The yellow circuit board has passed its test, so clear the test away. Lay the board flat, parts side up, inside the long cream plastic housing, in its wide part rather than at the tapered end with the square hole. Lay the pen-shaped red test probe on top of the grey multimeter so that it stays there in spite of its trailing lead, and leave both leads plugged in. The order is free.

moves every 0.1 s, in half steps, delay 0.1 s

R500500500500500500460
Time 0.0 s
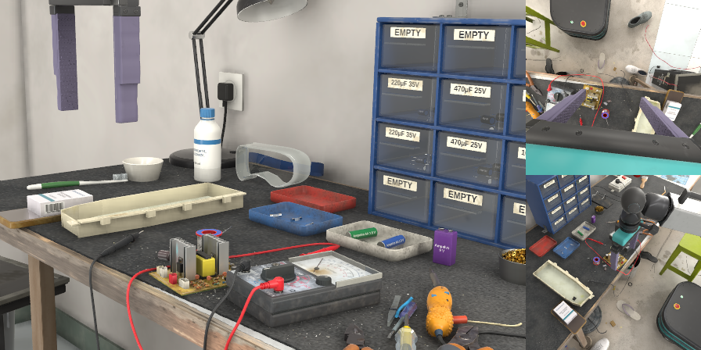C512 R452531475500600500433500575128e447467451

R509504499500494500460
R523508500500488500460
R537514499500472500500
R543518498500456500500
R546520498500446500472
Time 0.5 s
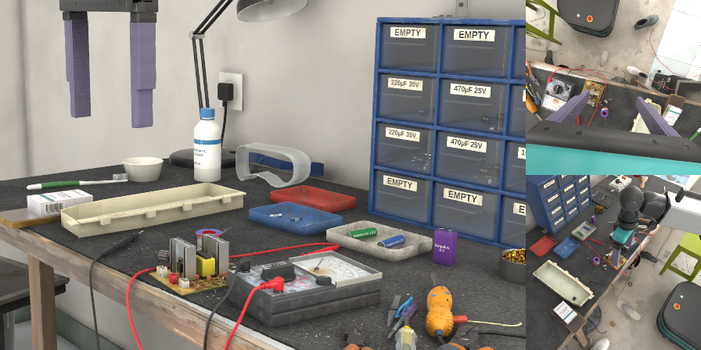C512 R458534475500600500423500564099e451469451

R546520498500442500500
R546522498500440500500
R545524497499442498500
R543526498501442497500
R541526499502442499500
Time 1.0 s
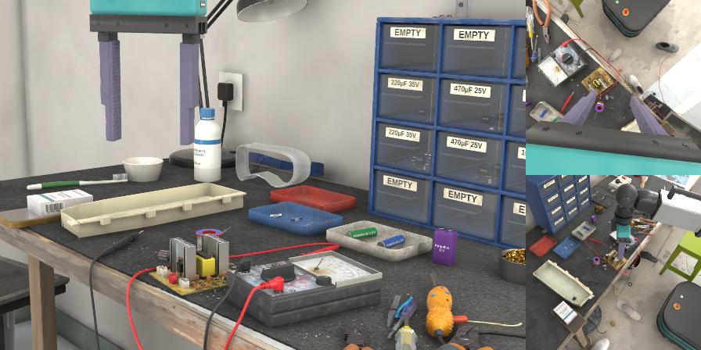C512 R470540474500600500401500515082e461474451

R538528498500442500500
R538530498500442500500
R537534499500442500500
R532538499500442500500
R527538498501452497500
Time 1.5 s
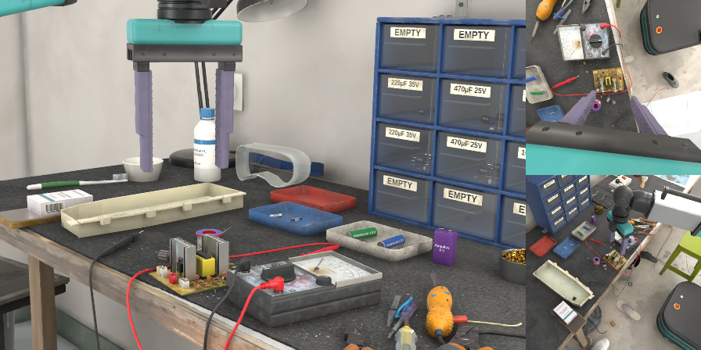C512 R480548474499600500407499462082e470481451

R521534499501470497500
R512522500500486500500
R504508500
R500502500
hold
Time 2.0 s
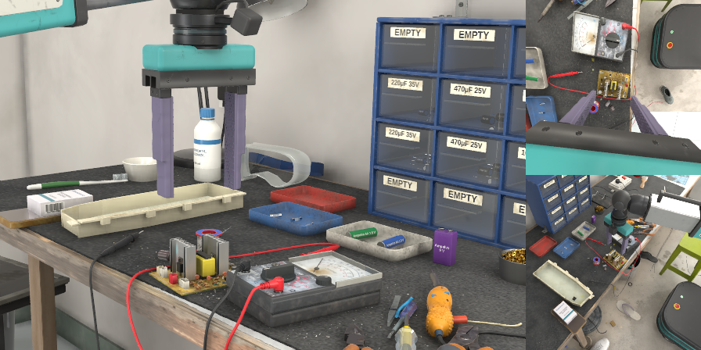C512 R484554474500600500417500444082e474487451

hold
R500508500
R500522500
R501542502
R501562502
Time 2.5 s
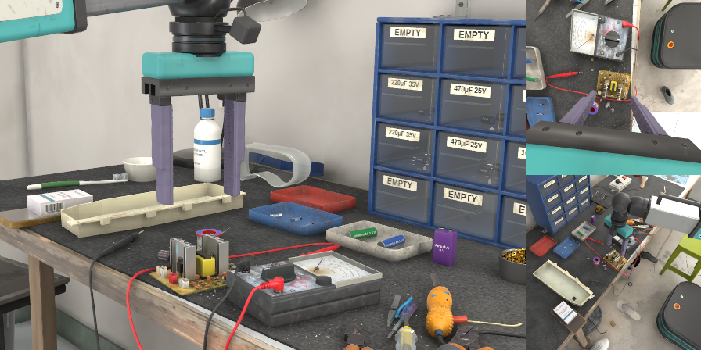C512 R484558474500600500417500445082e474489451

R501566502
R500558500
R500544500
R500530500
R500518500
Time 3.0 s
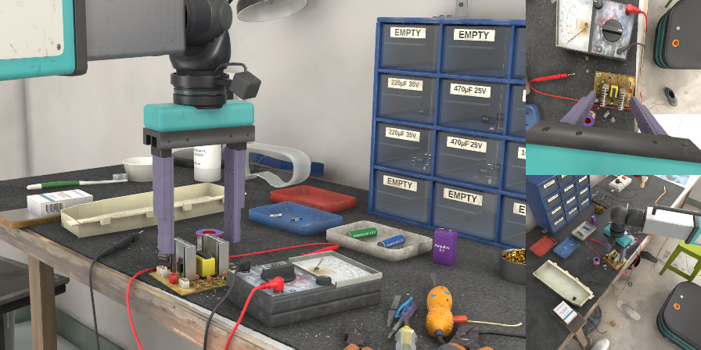C512 R484572474500600500417500445082e474501451

hold
hold
hold
hold
R500500500508500505500
R499500503515500510500
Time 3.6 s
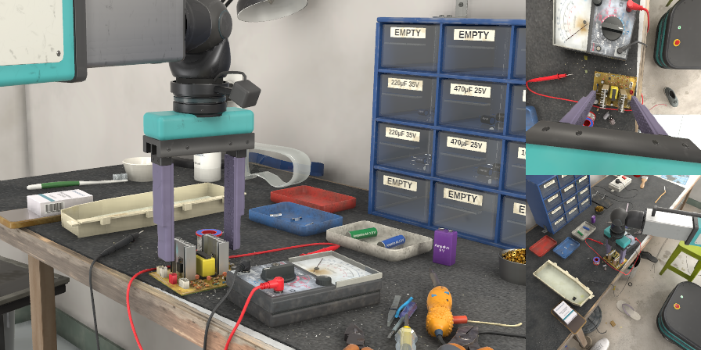C512 R483574474499600500417500445082e474503450

R501500502525500515500
R499500503530500519500
R498500501532500523500
R498500504532500523500
R499498503530500519500
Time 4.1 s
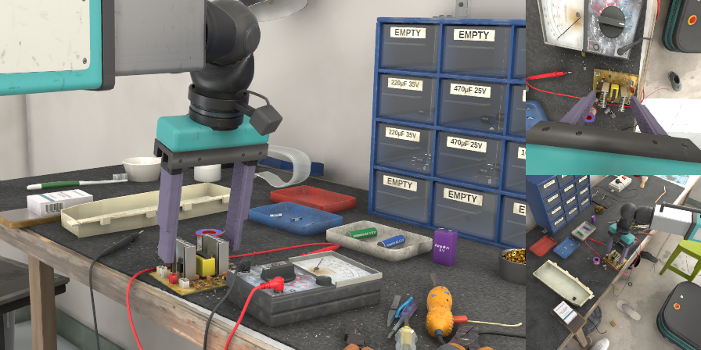C512 R483574474485596522417500445082e481506437

R499498503523500514500
R500498500514500508500
hold
hold
hold
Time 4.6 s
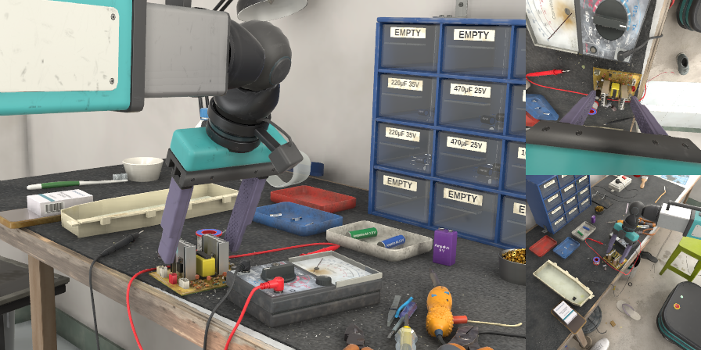C512 R483574475475589538417500445082e487510427

R500500500500500500460
R500500500500500500460
R500500500500500500460
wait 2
R500500500500500500460
R500500500500500500490
R500500500500500500490
R500492500498500501490
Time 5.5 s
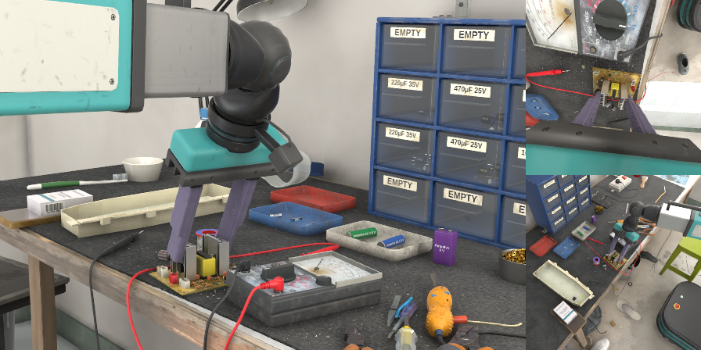C512 R483574475475589538417500445056e487510427

R500478500
R499456503
R497432511
R491426531500498500500
R483434561500496500500
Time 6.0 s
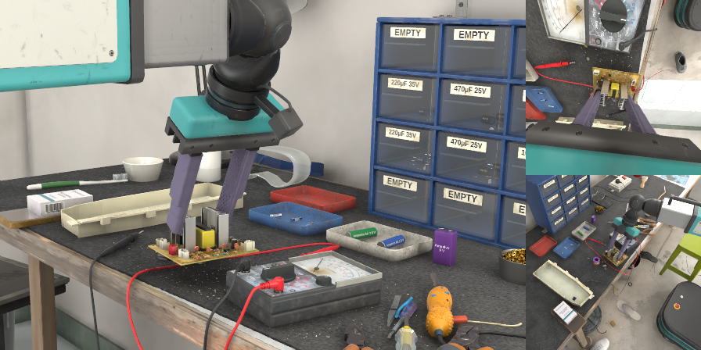C512 R482561478475589537417500444056e487499431

R475456587500494500500
R474478600502494499500
R471492604503494501500
R471498604503494501500
R471500604501494502500
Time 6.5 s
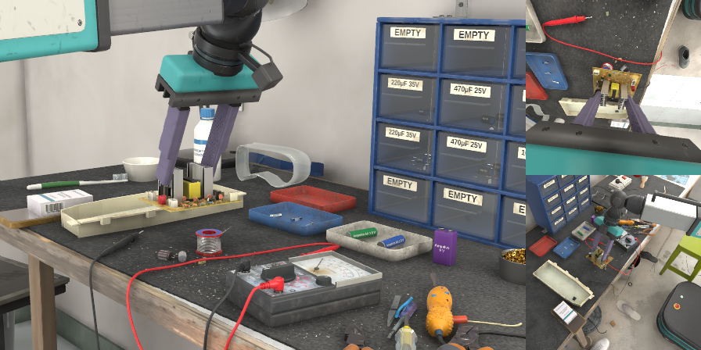C512 R476555501473589536420500440056e484494450

R469498605500494500500
R472498605502494499500
R472498605502496499500
R471500604503496501500
R471502604503494501500
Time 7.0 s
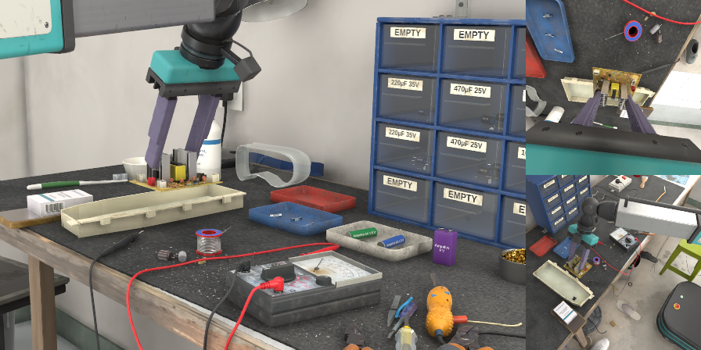C512 R468555529471589534423500436056e479494479

R471510599
R474520593500496500500
R479530571
R489532539
R495524515
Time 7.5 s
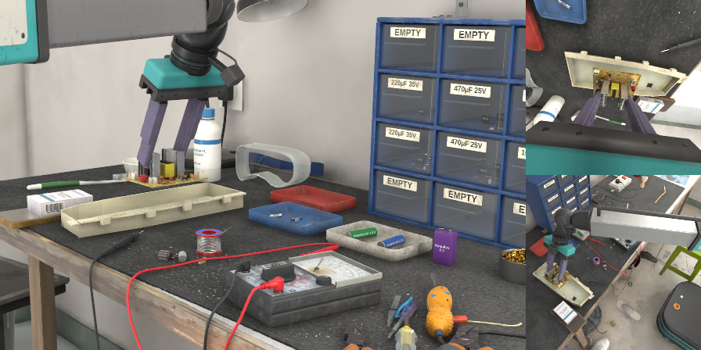C512 R461560552470589533426500433056e475497504

R499510503
R500502500
hold
hold
R505508501
R510516501
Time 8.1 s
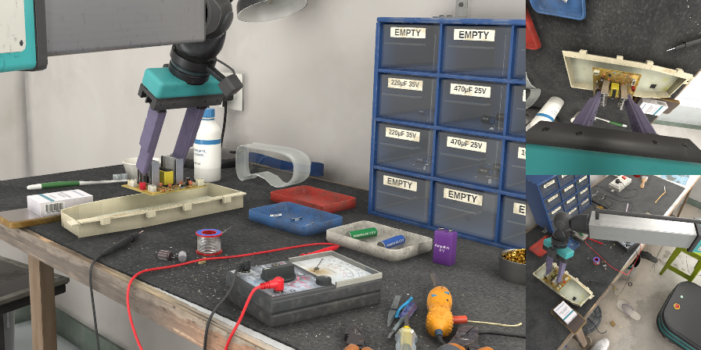C512 R461563553470589534426500433056e474500505

R507522500
R502524499
R500526500500502500500
R500524500
R500522500
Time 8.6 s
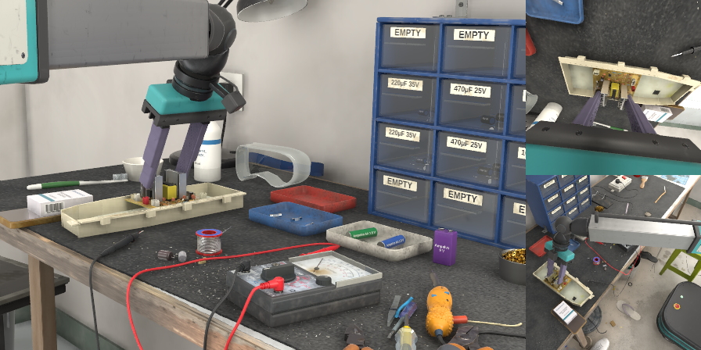C512 R462569553470589534425500434056e476506505

R500520500
R500514500
hold
hold
R500500500500500500516
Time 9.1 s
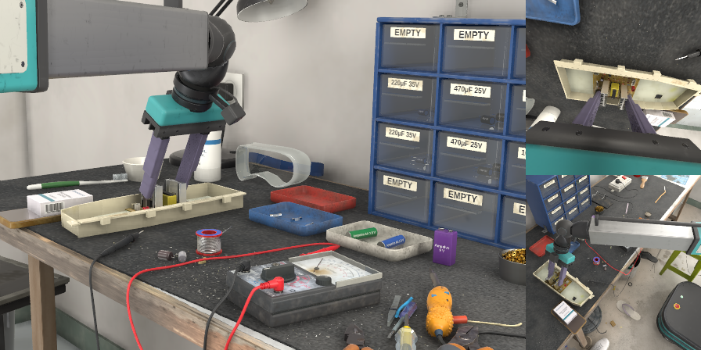C512 R462573553470589534425500434056e475510505

hold
hold
hold
hold
hold
R500490500
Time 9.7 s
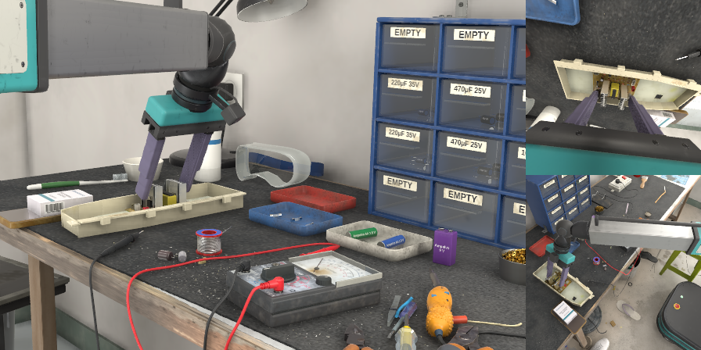C512 R462573553470589534425500434072e475510505

R500472500
R509450492499504498500
R525436476496510498500
R548442455492526495500
R571468436486546492500
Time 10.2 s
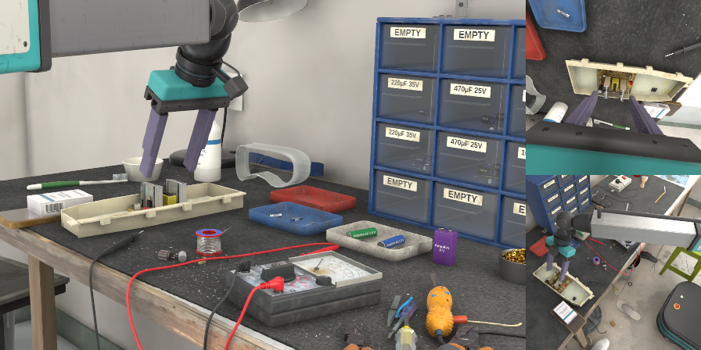C512 R466562550473590534421500438072e476501503

R585490424483558491500
R588500417481562492500
R587502415480562493500
R587502415479562496500
R587502415478562499500
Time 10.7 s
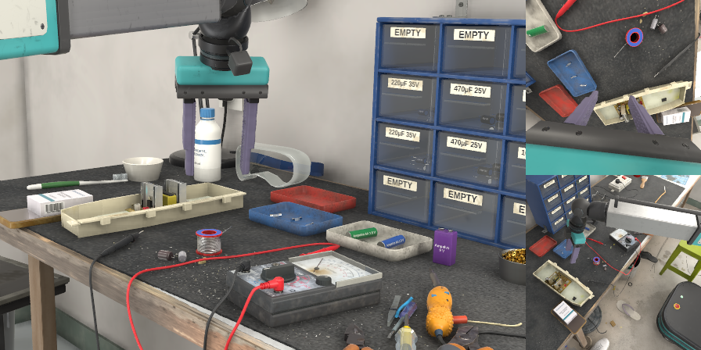C512 R490560526498597526400500493072e482493485

R584500415478562502500
R581500414477564504500
R579502413478564506500
R578506416481558507500
R574510421484552508500
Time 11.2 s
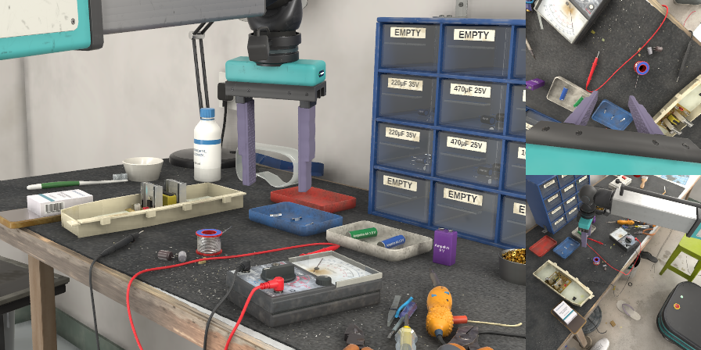C512 R510560506503600508410499544072e495492479

R558516437488538507500
R537522461493520504500
R518520480
R506510494499502498500
hold
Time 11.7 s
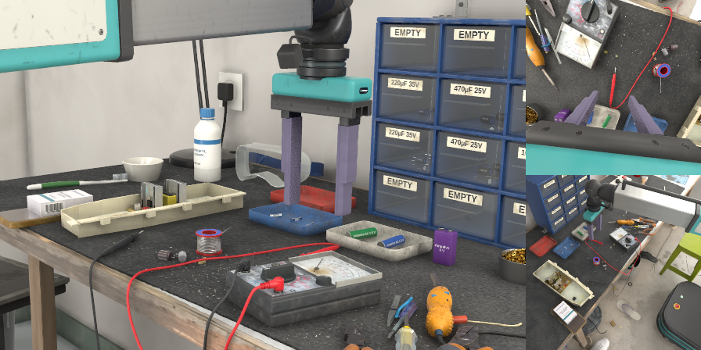C512 R521565494500600500423500564072e508495472

R500500500500500500500
hold
R500508500500500500460
R500522500500498500500
R500538500
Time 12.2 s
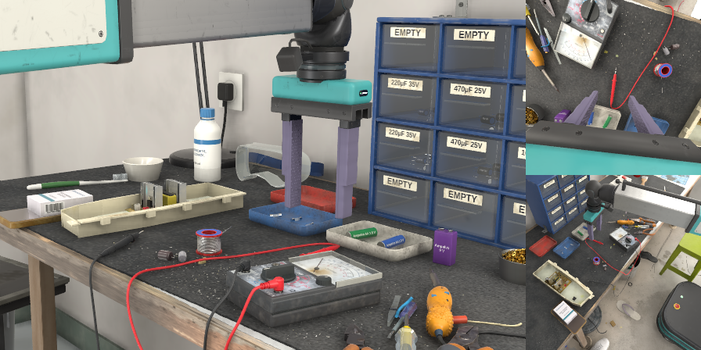C512 R521566494500600500423500564072e508496472

R502550499500496500500
R503550501
R500544500
R500534500
R500526500
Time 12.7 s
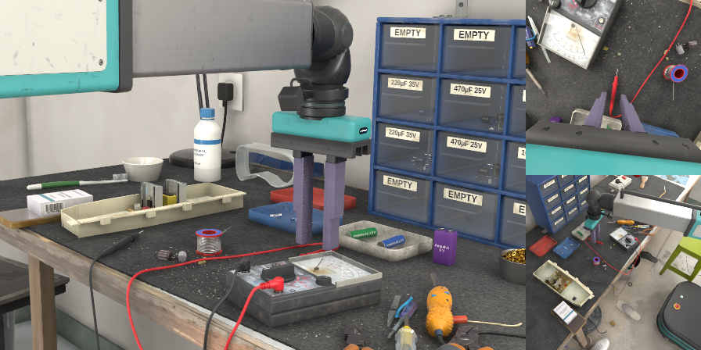C512 R521578494500600500422500563032e508506472

R500518500
R500508500
hold
hold
R500500500500500500468
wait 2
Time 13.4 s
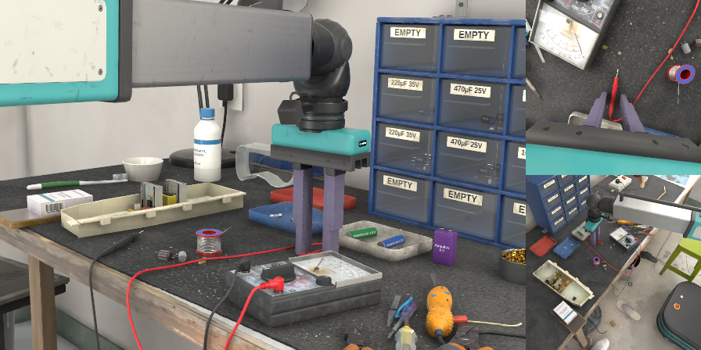C512 R521581494500600500422500563032e508510472

hold
hold
hold
R498492497
R494482490
R493462488
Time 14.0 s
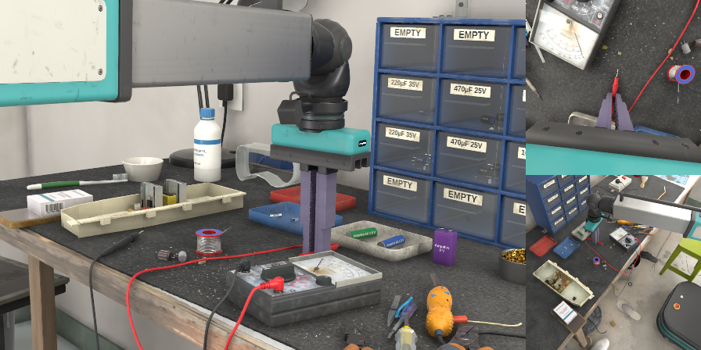C512 R521581494500600500422500563008e508509472

R496436493
R498426497498488501500
R500434496498468501500
R500450493500454500500
R501460490500448500500
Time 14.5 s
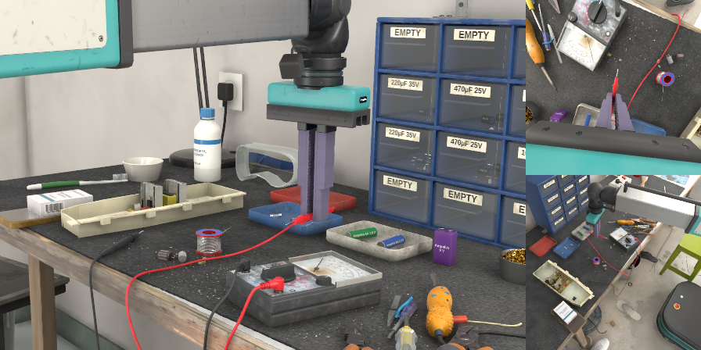C512 R520566492500600500416500554008e507496470

R502464487500448500500
R501466483500448500500
R501470478500446500500
R501472474500446500500
R501476471500446500500
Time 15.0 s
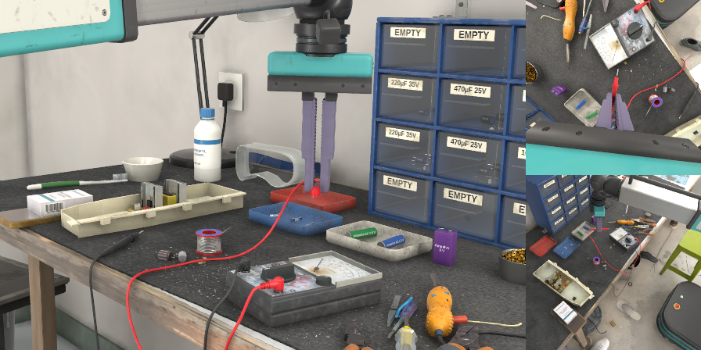C512 R521556488500600500400500508008e507488466

R502480468500446500500
R503486466497446499500
R503490463497448499500
R502494461500448500500
R502498461500446500500
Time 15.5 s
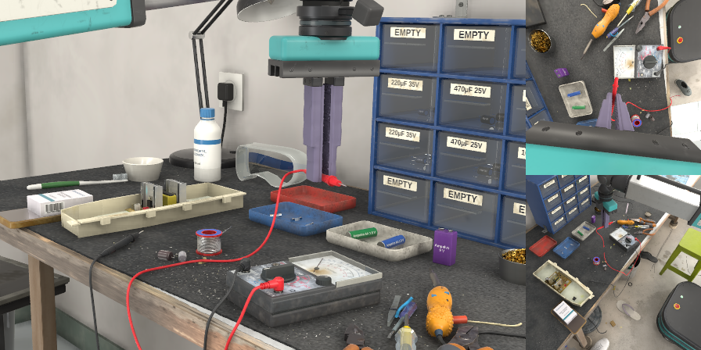C512 R521551479500600500409500459008e507484458

R501500462500446500500
R502504464500446500500
R503506463500446500500
R503510463500446500500
R502514464498448501500
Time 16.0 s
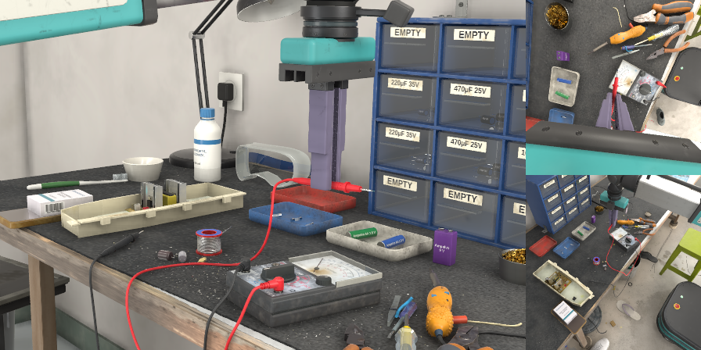C512 R522552469500600500439500420008e507484448

R501518467498448501500
R503528470500450500500
R503542470500456500500
R502548476500470500500
R500544488
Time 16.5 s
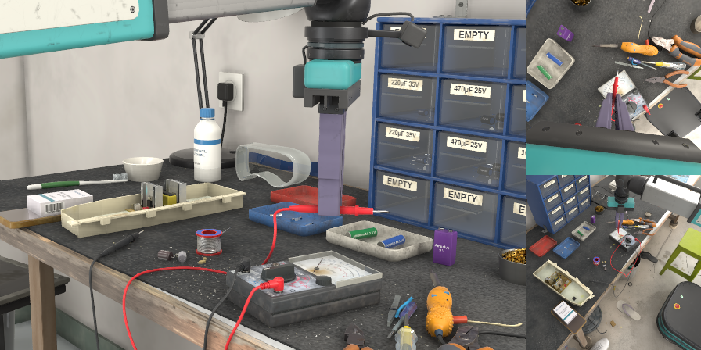C512 R522558460500600500481500402008e508490440

R500532496
hold
R500502500
hold
R500500500500498500500
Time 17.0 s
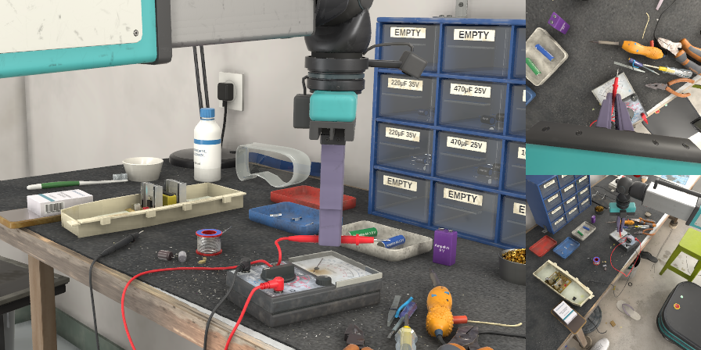C512 R522565458500600500487500401008e507496438

R500500500
hold
R500504500
R500514500
R500522500
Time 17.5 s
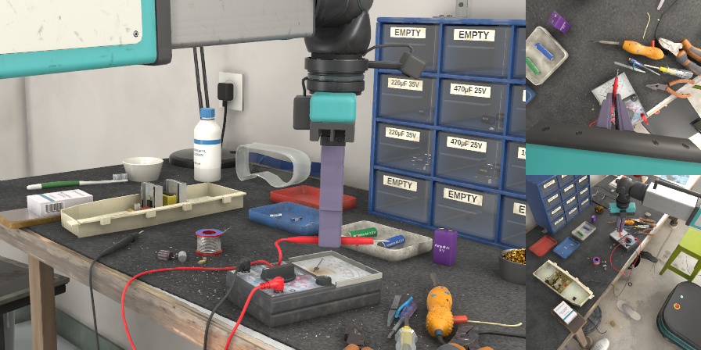C512 R522566458500600500488500401008e507496438

R500522500
R500518500
R500514500
R500512500
hold
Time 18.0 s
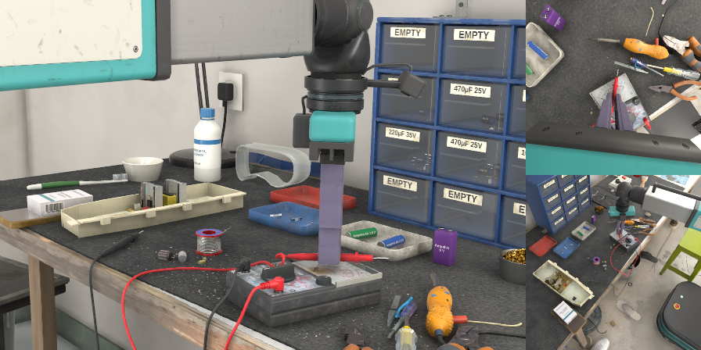C512 R522571458500600500488500401008e507501438

hold
hold
R500500500500500500520
hold
hold
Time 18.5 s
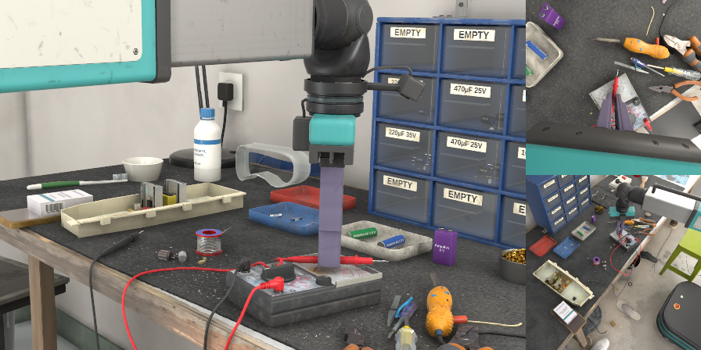C512 R522571458500600500488500401008e507501438

hold
hold
hold
R501492502
R501478502
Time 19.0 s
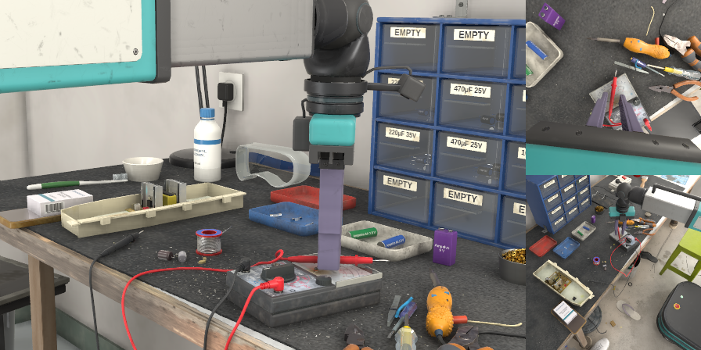C512 R522571458500600500488500401028e507501438

R500458500
R499434498
R500416500
R500406500
R500416500
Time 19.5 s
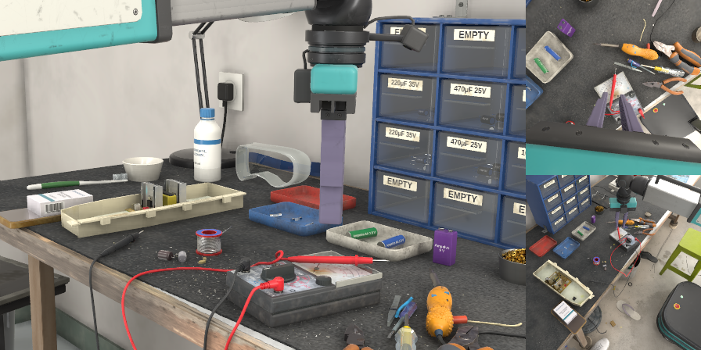C512 R522556458500600500488500401028e507490438

R500438500
R500464500
hold
R500498500
hold
